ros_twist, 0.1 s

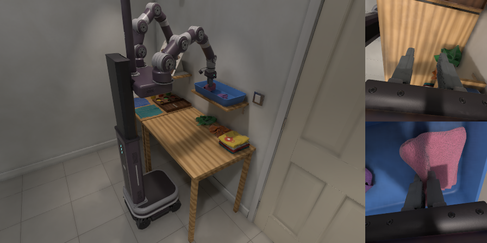R 565 -43 383, 12 9 -99, 0 100 9, 11. L 382 251 471, -1 -4 -100, 100 0 -1, 41. Base. Camera -498 -1235 951, 48 72 -50, 84 -55 2

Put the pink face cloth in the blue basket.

right_twist: {linear: {x: 0.003, y: -0.088, z: -0.085}, angular: {x: 0.11, y: 0.06, z: 0.02}}
right_gripper: {position: 0.007}
left_twist: {linear: {x: 0.000, y: 0.000, z: 0.000}, angular: {x: 0.00, y: 0.00, z: 0.00}}
left_gripper: {position: 0.041}
cmd_vel: {linear: {x: 0.000, y: 0.000}, angular: {z: 0.00}}
